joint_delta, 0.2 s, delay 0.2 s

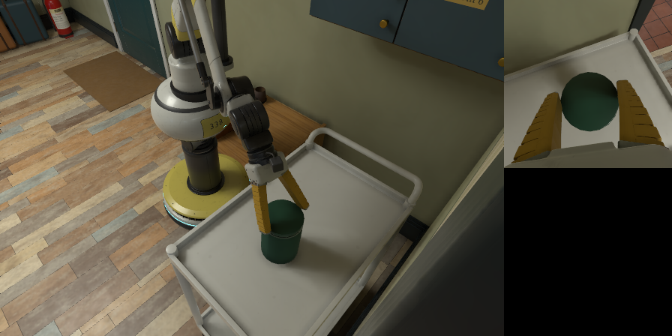R joints 22 36 140 9 56 165, 681 -223 860, 56 -9 -82, -16 -99 0, 98. Torso joints 35. Camera 934 -589 1510, -49 48 -73, 71 71 -1

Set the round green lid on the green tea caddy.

R500501501500500500513
